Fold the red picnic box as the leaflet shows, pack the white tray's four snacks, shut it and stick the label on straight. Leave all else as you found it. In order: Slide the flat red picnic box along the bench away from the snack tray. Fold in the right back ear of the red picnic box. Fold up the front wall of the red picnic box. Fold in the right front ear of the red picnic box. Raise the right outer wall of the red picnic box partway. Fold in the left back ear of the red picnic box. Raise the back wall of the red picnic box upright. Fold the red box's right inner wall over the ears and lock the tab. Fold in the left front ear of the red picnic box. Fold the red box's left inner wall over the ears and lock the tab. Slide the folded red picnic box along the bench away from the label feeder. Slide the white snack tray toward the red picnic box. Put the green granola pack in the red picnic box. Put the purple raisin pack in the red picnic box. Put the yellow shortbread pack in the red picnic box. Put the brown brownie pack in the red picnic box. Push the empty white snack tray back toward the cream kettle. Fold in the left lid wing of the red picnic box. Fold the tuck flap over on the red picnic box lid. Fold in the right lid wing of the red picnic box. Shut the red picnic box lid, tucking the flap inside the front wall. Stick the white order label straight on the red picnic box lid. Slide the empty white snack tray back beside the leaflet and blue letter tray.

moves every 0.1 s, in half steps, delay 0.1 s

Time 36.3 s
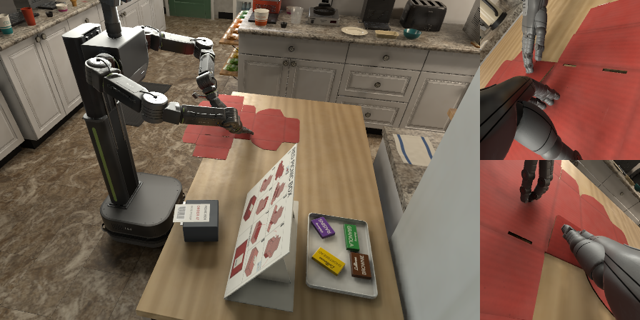C540 R504725546498600496547505588024t547587562i522619582m503627587r485621582l467603571e426664515 L480722585493600499422495562081t512511603i518411604m503411605r489410602l476412586e457666674

R485474398520500490500
R466492404519500491500m501502498
R436504431516504495500
R405506468512506501500m500502498e405500414 L497510500504502501500
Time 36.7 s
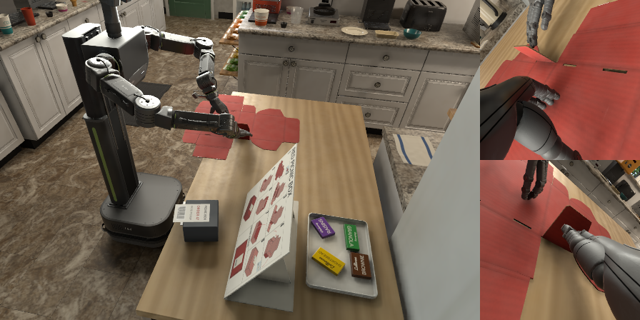C540 R502720532503600505547494588024t547587562i522619582m503627588r485621582l467603571e420665508 L480723585493600499422495562081t512511603i518411604m503411605r489410602l476412586e457666674

R380508499510508507500e391490411 L496494502501504491500
R368508518509508509500m500501499e389484422 L500484503501512486500m500494500e503484507
R360508529507506510500e392482434 L509482504500526490500
R358504533507506510500 L516486509499538494500m499503500
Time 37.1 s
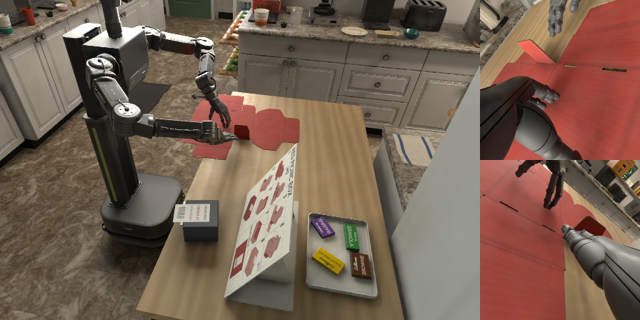C540 R482722529501599511551489585025t547587562i522619582m504629586r485621582l467603571e398663490 L481722585499600500424499565081t512511603i518411604m504405605r489410602l476412586e457665675

R357504534507506510500 L522494511500544497500m500505500
R358506533507508510500 L525498510500544500500
R361508532506508512500 L526500509500544500500m500502500
R362508531506508512500 L527500507500546500500
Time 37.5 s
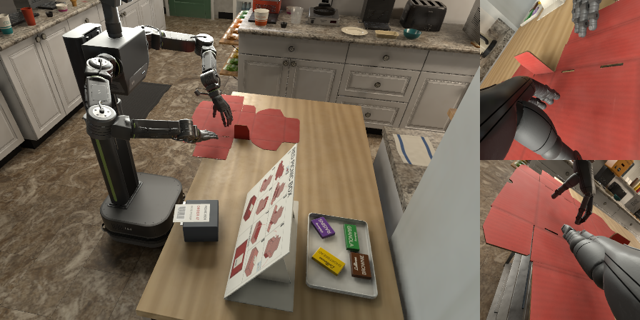C540 R459723534497599515555489583025t547587562i522619582m504629585r485621582l467603571e380660483 L484721586500600500442500581081t512511603i518411604m504410605r489410602l476412586e457662678

R361508532506508512500 L526500509500546500500
R361506532507506510500 L526498509500546500500
R361506532507506510500 L526498509498546499500
R367512537507508510500 L526500509498544499500
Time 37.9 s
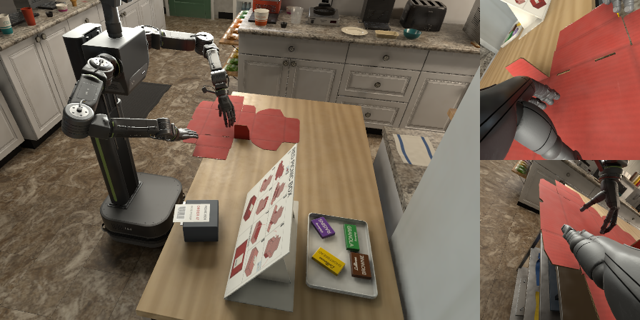C540 R436724539493598518559490580025t547587562i522619582m504629585r485621582l467603571e363656481 L489721587499600501465499594081t512511603i518411604m503410605r489410602l476412586e457661677

R378526545506508509500 L524508508498542499500
R408548559505510506500 L518518506500534500500
R448572576503512502500 L509528504500522500500
R484584587503512500500 L503530502
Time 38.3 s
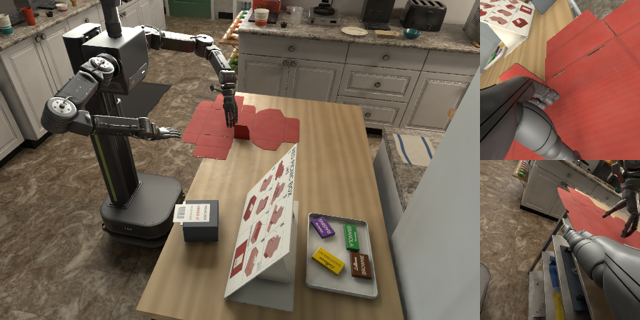C540 R418728545490597521563490577025t547587562i522619582m504629585r485621582l467603571e354654481 L493722588500600500485500599081t512511603i518411604m503410605r489410602l476412586e457664675

R510584596504512498500
R529566593504510495500e591582517
R549544590504510495500
R560520581505510494500
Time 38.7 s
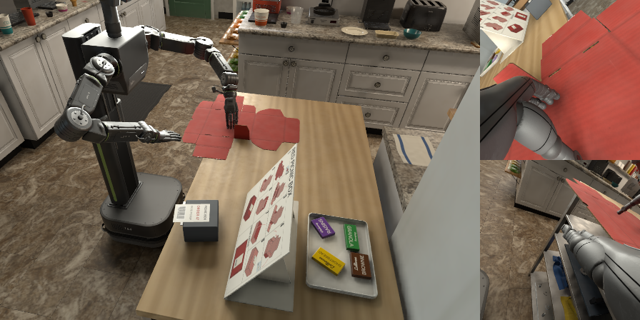C540 R419742562492597523569488572025t547587562i522619582m504629585r485621582l467603571e370668483 L493724588500600498490502599081t512511603i518411604m504410604r489410602l476412586e457666675

R563502573505510494500 L499514502
R552480558 Lm499500502
R533452533 Lt500499500
R518428513501500498500
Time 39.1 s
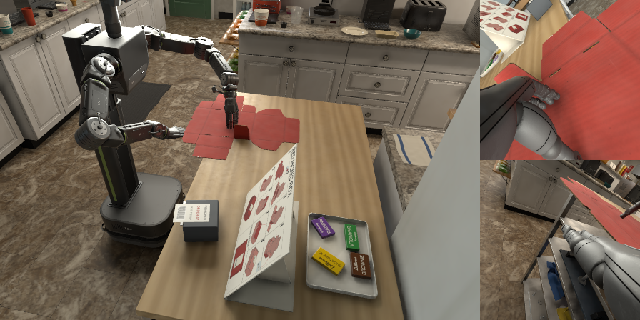C540 R428742573496597526572485568025t547587562i522619582m504629585r485621582l467603571e378676487 L493724588501600498490502599081t513511603i518411604m504410604r489410602l476412586e457666675

R511418498501496498500
R518414496
R528416496
R542424496500502500500 Lt501498501
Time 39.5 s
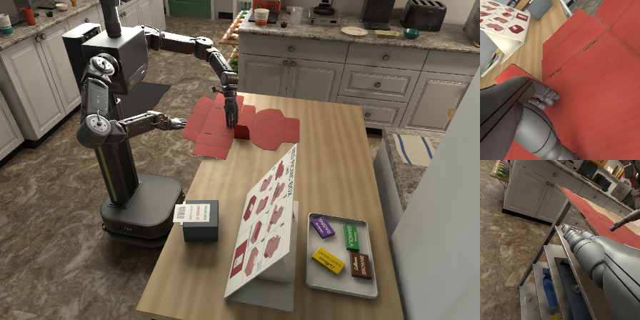C540 R430729574496596526571484569025t547587562i522619582m504629585r485621582l467603572e379670485 L493723588501600498490502599081t512512602i518411604m504411605r489410602l476412586e457666674

R557434497498508499500 Lt501497501
R568448498496514499500l499501499
R578466498496516499500 Lt501496501m499498501
R584488497496516499500l498504496
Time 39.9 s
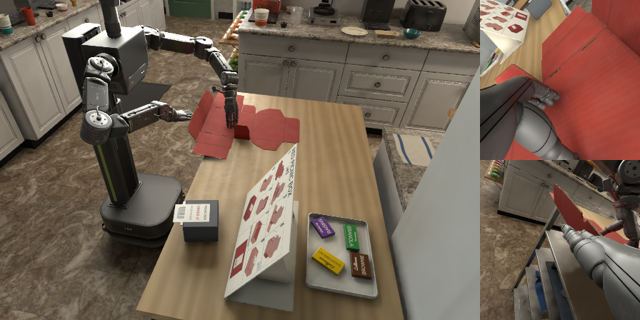C540 R438720573496597526573485566025t547587562i522619582m504629585r485621582l468600575e382668485 L493723588501600499490501599081t512512603i518411604m503411605r489410602l476412586e457665674

R588508495496514499500e552510520 Lt502495501
R575516495l497504495e544508517
Rr497504496l497503497 Lm502502502e502496494
R520508497 Lm503503502
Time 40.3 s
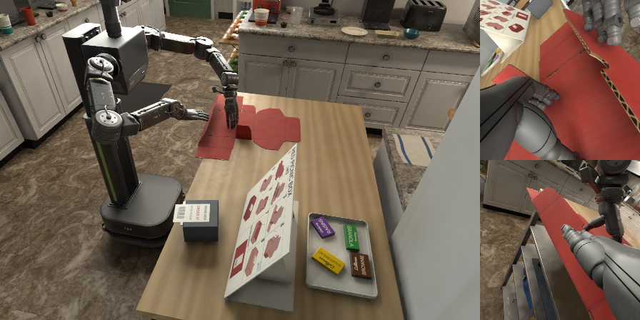C540 R452720573498597524578487561025t547587562i522619582m504629585r489619585l466603571e392669489 L494724588501600498489502599081t513508603i518411604m501407605r489410602l476412586e457666674

Rr495504495l501500500
Rr495503496l501499501 Lm503504502
Lm504505502
Rr494501498
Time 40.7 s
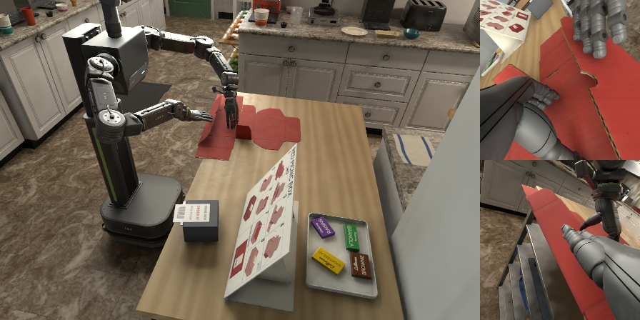C540 R454720572499597524578486561025t547587562i522619582m504629585r488623580l466603571e392669489 L494723588501600498489502599081t513508603i518411604m501408605r489410602l476412586e457665675

Rr494500499 Lm505506502
Rr493500499
Lm505507502
Lm505507501
Rr493500500 Lm505508501
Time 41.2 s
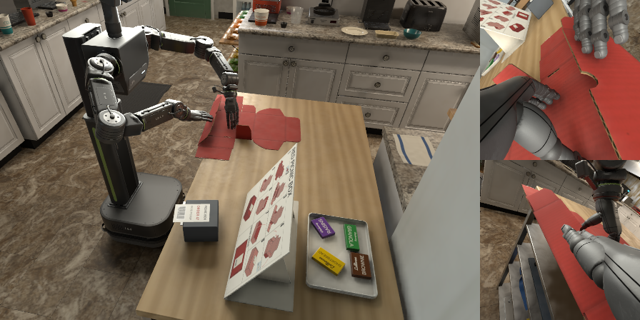C540 R454720573499597524578486561025t547587562i522619582m504629585r486623580l466603571e392669489 L494723588501600498489502599081t513508603i518411604m502408605r489410602l476412586e457665675

Lt501498500
Lm504508502
Rr493499501 Lm503508502
hold
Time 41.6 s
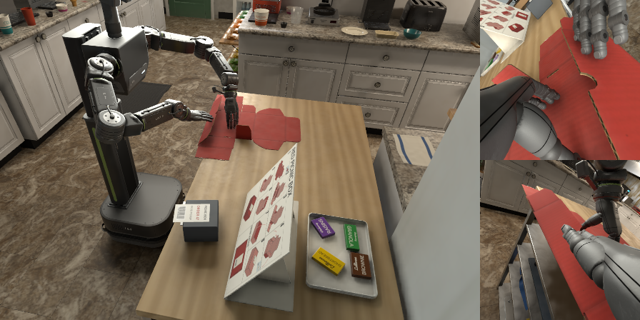C540 R454720572499597523578486561025t547587562i522619582m504629585r485623581l466603571e392669489 L494724588501600498489502599081t513508603i518411604m505409604r489410602l476412586e457665674

Lm501508503
R498502499r494498502
R471494499502500501500r495497502
R437484501502494501500r495497502 Lt501498501m500507502
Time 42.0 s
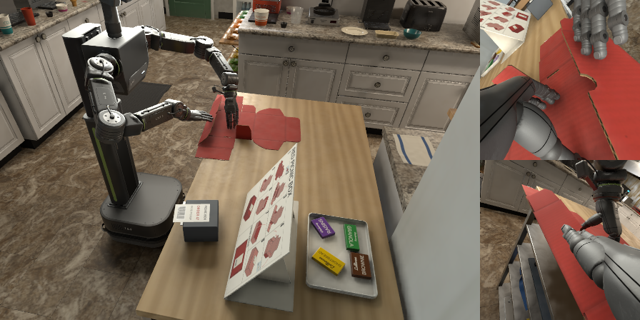C540 R453720573499597524578486561025t547587562i522619582m504629585r483622582l466603571e391669489 L494723588501600498489503599081t513508603i518411604m506410605r489410602l476412586e457665675

R408490490504488501500r497498501
R399504476504484501500r497500499 Lm499507502
R406522452503484502500 Lm499506502
R423530429500484503500r502502498 Lm499506502
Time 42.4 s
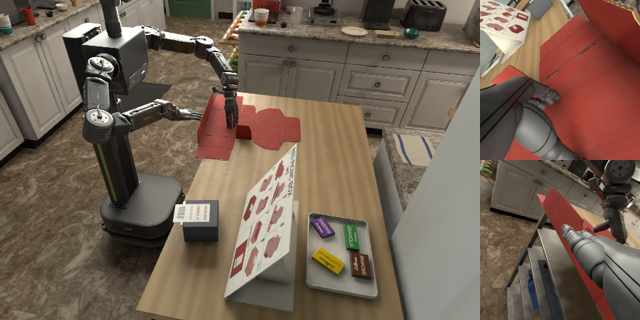C540 R440719570498597525574484566025t547587562i522619582m504629585r479620582l466603571e383666485 L493723588501600498490502599081t513508603i518411604m505411605r489410602l476412586e457665674

R445522413489488505500r505501500 Lm499506502
R466508404474492508500r505501500
R483494404462494512500r503500501 Lm499506502
R492484405453494513500 Lt501498500
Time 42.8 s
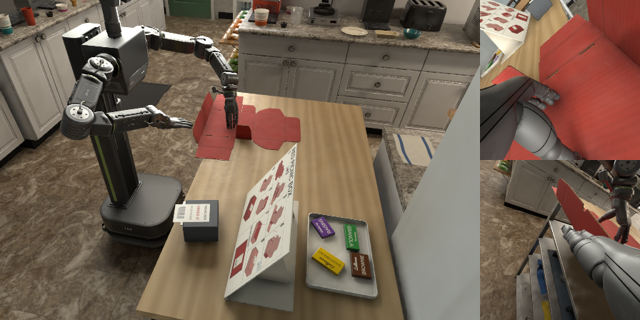C540 R431722556494598518570491571025t547587562i522619582m504629585r484622581l466603571e369660482 L493723588501600498490502599081t513508603i518411604m504411605r489410602l476412586e457665674

R500482408452496512500
R506480410452496512500r501500500 Lt501499500m498505502
R524482429463496510500 Lt501499500
R544480453477496508500
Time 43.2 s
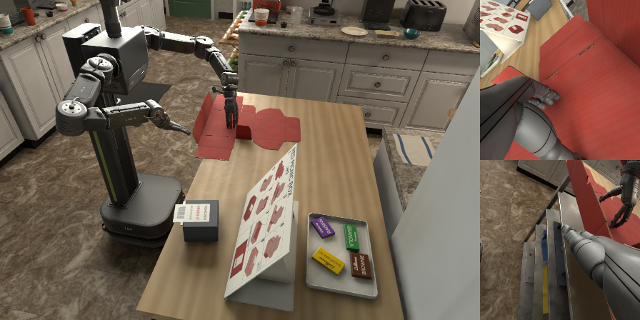C540 R431719540488599491568515572025t547587562i522619582m504629585r485622582l466603571e365656481 L493723588501600498490502599081t513508603i518411604m504411605r489410602l476412586e457665674

R560476475487494508500
R568472485491492506500e569498508
R568470495491490506500e573500511
R569472503491488506500
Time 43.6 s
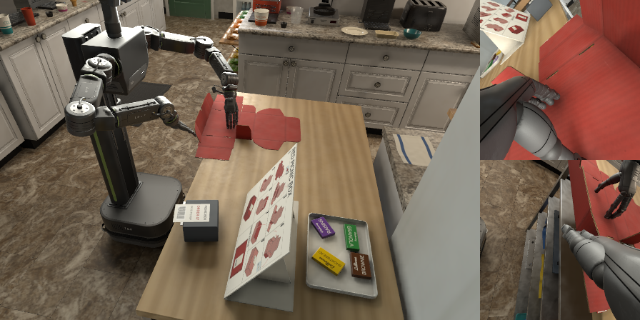C540 R442714534484597482563524573025t547587562i522619582m504629585r486621583l466603571e376656482 L493723588501600497490503599081t513508603i518411604m504411605r489410602l476412586e457665675

R569474513491484506500r499500499 Lm498504502
R571476522491480506500r498501498
R569480530491476506500
R565486540491472506500r499501499e590496536
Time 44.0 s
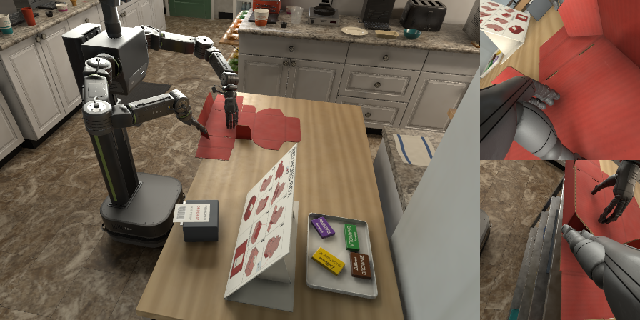C540 R452710536482595476556530578024t547587562i522619582m505627587r485621582l466603571e386657485 L493723588501600497490503599081t513508603i518411604m504411605r489410602l476412586e457665675

R556492548493468503500e588484539
R546498556494464501500m498502497
R530500547498472499500i501501499m499502497 Lm498503502
Rm500501499
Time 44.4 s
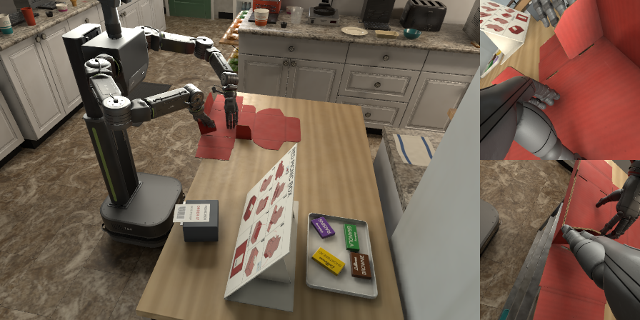C540 R462709545486594469538534586024t547587562i521618584m503629585r485622581l466603571e403655492 L493723587501600497490503599081t513508603i518411604m504411605r489410602l476412586e457666675

Ri501503498
R500500503500498500500m500499501
Ri501502498m500499501
Ri501502498 Lt500499500m498503501
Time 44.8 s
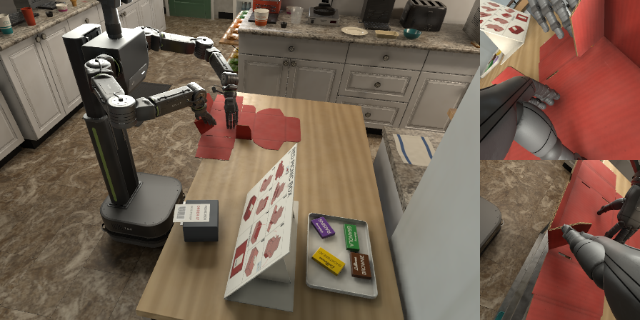C540 R462709546487594469536534587025t547587562i522620582m504629586r485622581l466603571e404655493 L493723588501600497490503599081t513507603i518411604m504411606r489410602l476412586e457666675

hold
Ri501502497 Lm498502501
Ri501501498
hold
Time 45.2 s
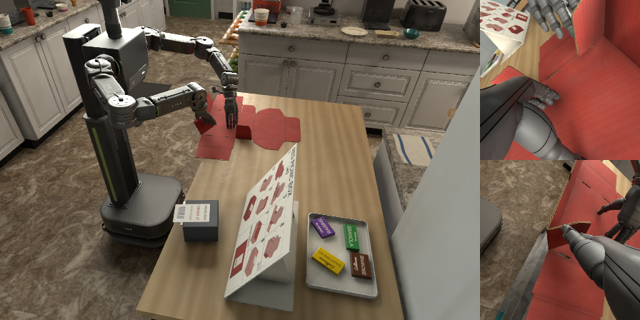C540 R462709546487594469536534587025t547587562i522621582m504629586r485622581l466603571e405655493 L493723588500600498490502599081t513507603i518411604m504411605r489410602l476412586e457666675

Ri502502498
hold
Ri502502497
Ri501502496 Lm497502502
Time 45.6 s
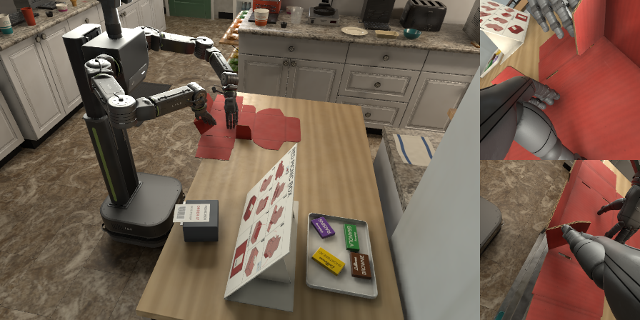C540 R462709546487594469536534587026t547587562i523621581m504629586r485622581l466603571e405655493 L493723588500600498490502599081t513507603i518411604m504411605r489410602l476412586e457666675

hold
Ri500501499
hold
R496500492500506500500
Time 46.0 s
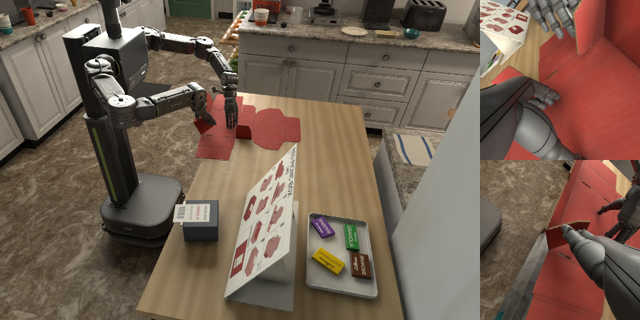C540 R462709546487594469536534587026t547587562i523622579m504629586r485622581l466603571e405655493 L493723588500600497490503599081t513507603i518411604m503411605r489410602l476412586e457666675

R482500470501520498500i500499500
R463502449504532498500
R439508434508540496500i500499501
R424516428513538492500
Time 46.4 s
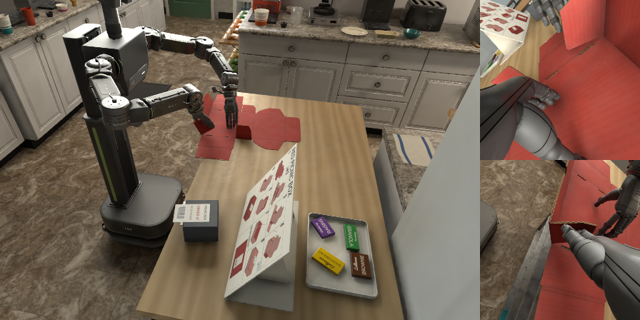C540 R459709541484595471546533583025t547587562i523621580m504629586r485622581l466603571e400655490 L493723588500600497490503599081t513507603i518411604m503410605r489410602l476412586e457666675

R418528416517530487500
R418538406521520485500 Lm498502501
R421544398523514482500i500500501
R421546394523512482500
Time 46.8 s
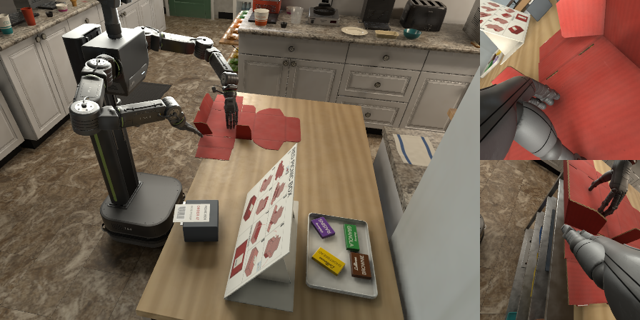C540 R444715525489598486562518576026t547587562i523621581m504629586r485622581l466603571e370655481 L493723588500600497490503599081t513507603i518411604m503411605r489410602l476412586e457666675

R423548392524512480500
R433558402524510480500 Lm498501501
R451584425522508479500
R477604454519504481500
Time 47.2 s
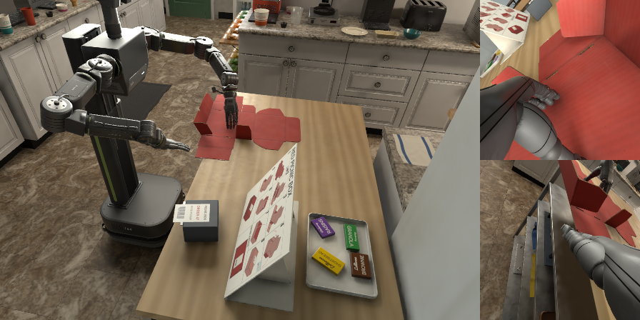C540 R433723511498600499567502574025t547587562i523621581m504629586r485622581l466603571e354653481 L493723588501600498490502599081t513507603i518411604m503411605r489410602l476412586e457666675

R505610484515504483500
R530594510511502488500
R554562534
R563520546504500495500
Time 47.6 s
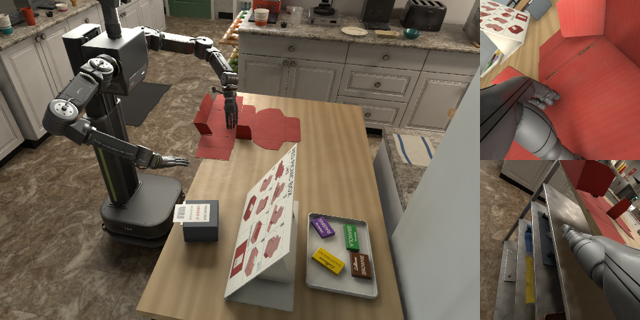C540 R435740508507599509568489572025t547587562i523621581m504629586r485622581l466603571e356656481 L493723588500600498490502599081t513507603i518411604m503411605r489410602l476412586e457666675

R550474544
R534436532
R521416522502498497500
R522410521502496497500
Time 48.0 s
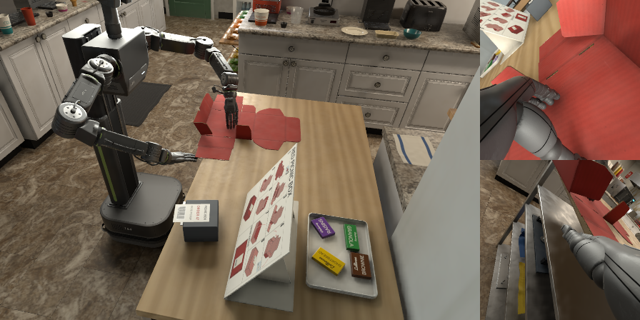C540 R442736514509599509568487572025t547587562i523621581m504629586r485622582l466603571e363658481 L493723588500600498490502599081t513507603i518411604m503411605r489410602l476412586e457666675

R530414527502492497500 Lm498500502
R539418535500490500500
R539422545499486502500e534490497
R536424556494484505500e546486498
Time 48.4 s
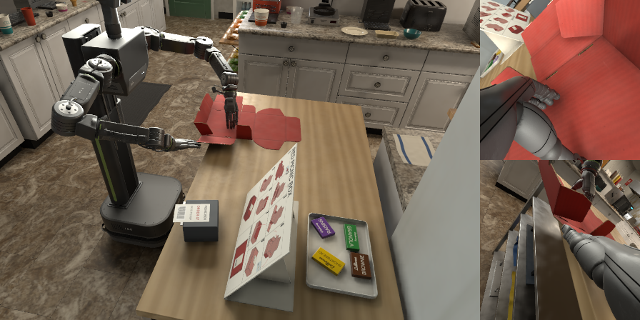C540 R447722519510599511565486575025t547587562i523621581m505627588r485622582l466603571e362656481 L493723588501600497490503599081t513507603i518411604m502410606r489410602l476412586e457666675

R534426562491482509500m499502497 Lm499501501
R531430567487482511500m500503497
R533436571485484511500m500503497 Lm500501501
R535444575482486511500i499497503
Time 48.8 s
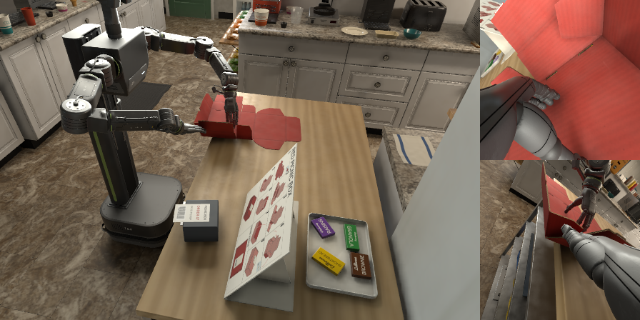C540 R453710529504600506557493582025t547587562i523621581m503627588r485622582l466603571e370654481 L493723588501600498490502599081t513507603i518411604m502410605r489410602l476412586e457666675

R538452580482486511500m500503496 Lm500501501
R538462574483490510500i497499501 Lm501501501
R527478552488494506500i496501498m501505494
R514488528i493502497m502507492 Lm502502501
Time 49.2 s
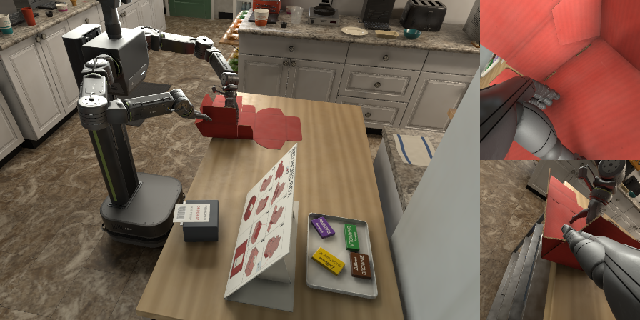C540 R458702540497600495550505586022t547587562i528617584m502625589r485622582l466603571e384651484 L494723587501600498489502599081t513506603i518411604m501409605r489410602l476412586e457666674

Ri491504496m502507492 Lm503503501
Ri490504496m502507492
Ri495503498 Lt501501501m503504502
Ri501500500 Lm504504502
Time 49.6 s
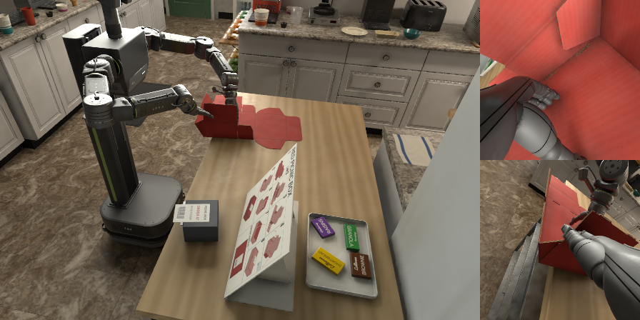C540 R459701542497600494550507586027t547587562i520622580m504631583r485622582l466603571e388650485 L494723587501600498489502599081t513507603i518411604m501409605r489410602l476412586e457665674

Lm504505502
Ri502499501m501501498 Lt500500499
Rm501501499 Lt500500499m504505501
Lt500499500m505505502
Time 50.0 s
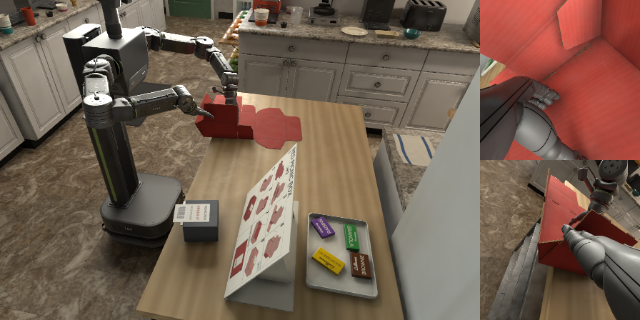C540 R459701542497600494550507586026t547587562i522621581m504631583r485622582l466603571e388650485 L494723587501600498489502599081t514507603i518411604m502409605r489410602l476412586e457665674

Lm505506502
Rm501501499
Lm504507502
hold
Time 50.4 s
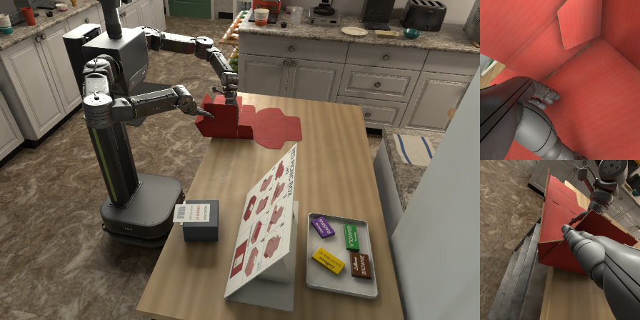C540 R459701542497600494550507586026t547587562i522621581m504631583r485622582l466603571e388650485 L494723587501600498489502599081t513507603i518411604m505409605r489410602l476412586e457665675

Lt500499500
hold
Rm501500499 Lm501507502
R498500499m501500500
R487498473507502497500 Lm500507502
R473496441512506494500m501498502 Lm500508502
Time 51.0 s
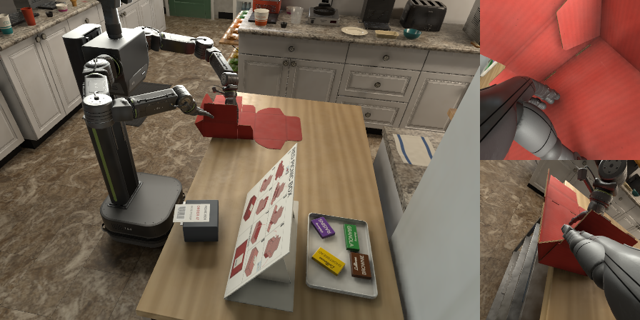C540 R459701542497600494550506586026t547587562i522621581m504631583r485622582l466603571e388650485 L494723587501600498489502599081t513507603i518411604m505409605r489410602l476412586e457665675

R464498417517510490500
R462500406515514489500 Lm499508502
R468486405510516493500
R476466414504518498500
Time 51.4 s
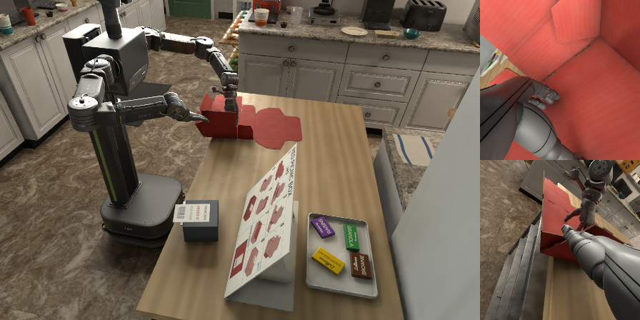C540 R454701529503600503556496583025t547587562i522621581m504629586r485622582l466603571e371652481 L493723587501600498490502599081t512507603i518411604m504410605r489410602l476412586e457665675

R495446452496520505500m499500500
R516438502493522507500 L498512506m500508502
R538452557493520507500 L498488506
R552472595495518504500e579482510 L499460509t502499501m499508502e503490500
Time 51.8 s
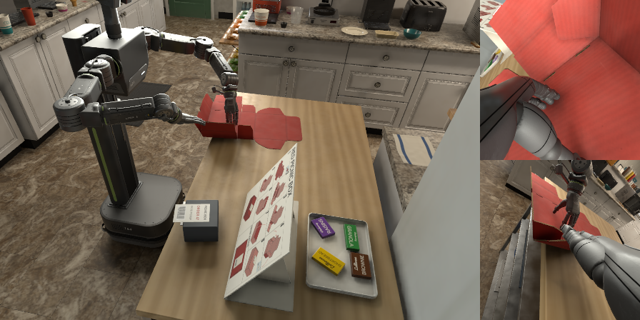C540 R453693522501600502565498576025t547587562i522621581m504629586r485622582l466603571e370651481 L493723587500600498490502599081t512507603i518411604m504410605r489410602l476412586e457665675

R558486618497516500500e597480516 L507438525503498500500t501501501m499508502e501464523
R556492627498514499500 L513430547498498499500t500503500m500498500
R552494629498514499500 L526452580496496499500t499504500m500494499
R554496630500514500500 L537478606496496499500m500494498
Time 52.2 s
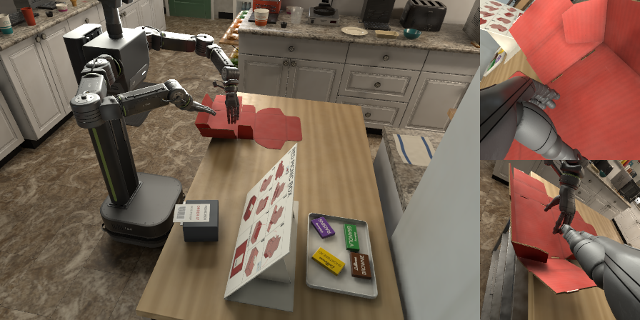C540 R463690540500600500572500570025t547587562i522621581m503629586r485622582l466603571e387648484 L495715592501600499489501599081t513508604i518411604m503415607r489410602l476412586e457660681

R557498630501514498500 L547498623496496499500
R558500631501516498500e614484561 L551506631493494500500e471512570
R554510630501518498500e611486568 L550508632493494500500
R545522629501522498500e608490579 L550508632493494500500
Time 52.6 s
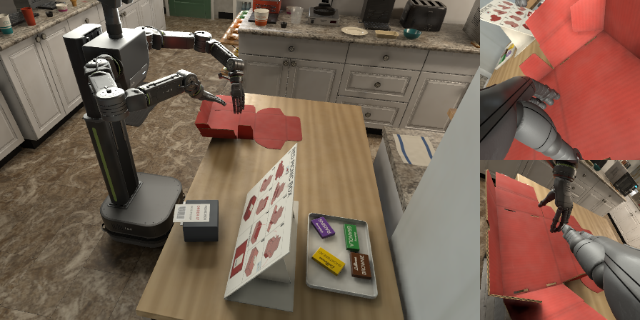C540 R471690558499600500577501564025t547587562i522621581m503629586r485622582l466603571e401646491 L502714609501600496487504599081t513511603i518411604m503411605r489410602l476412586e453662690

R536542625501526498500 L548508631494494498500
R528558622500530497500 L549508630494494498500
R521572617500534497500 L548508628494494498500
R515576612501536498500 L548508628493496500500
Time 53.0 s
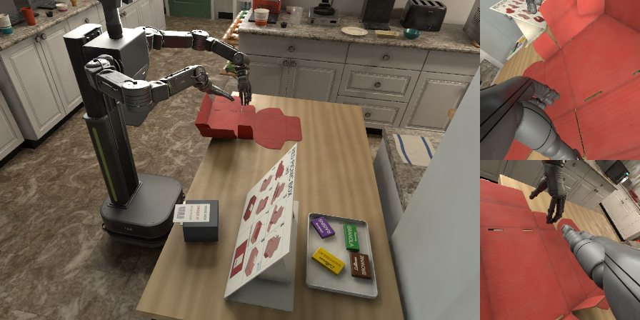C540 R479697582499600500586501550025t547587562i522621581m503629586r485622582l466603571e422647508 L512715633502600491483509598081t513510603i518411604m503411605r489410602l476412586e447665701

R508558580501526498500 L548508628493496500500e494508505
R502532546 L546508624493494500500e501502496
L531504590e504502491
R496502502501502498500 L515500548
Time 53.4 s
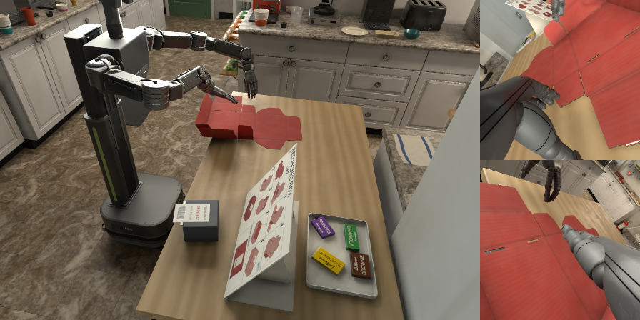C540 R481706594499600500592501538025t547587562i522621581m503629586r485622582l466603571e428651516 L519717653502599487481514597081t513510603i518411604m503411605r489410602l476412586e446666702

hold
hold
R498500499
hold
